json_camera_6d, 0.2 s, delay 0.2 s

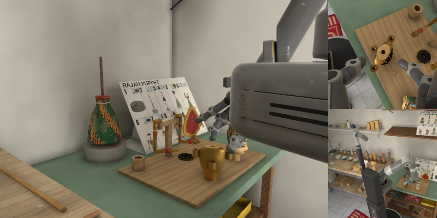R 168 86 710, -52 85 3, -31 -23 92, 69, tips 0 -47 176, 30 123 159, 0 45 178, -30 122 159. Base. Camera 347, 0 -98 -19
{"arm": {"position": [0.168, 0.086, 0.710], "rotation": [-0.795, -0.473, -0.380, -0.308, -0.225, 0.925], "gripper": 0.069, "thumb": [0.000, -0.047, 0.176], "index": [0.030, 0.123, 0.159], "middle": [0.000, 0.045, 0.178], "ring": [-0.030, 0.122, 0.159]}, "base": [0.000, 0.000, 0.000]}

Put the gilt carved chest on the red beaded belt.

{"arm": {"position": [0.155, 0.129, 0.716], "rotation": [-0.792, -0.473, -0.386, -0.316, -0.223, 0.922], "gripper": 0.069, "thumb": [0.000, -0.047, 0.176], "index": [0.030, 0.125, 0.157], "middle": [0.000, 0.045, 0.178], "ring": [-0.030, 0.126, 0.156]}, "base": [0.000, 0.000, 0.000]}
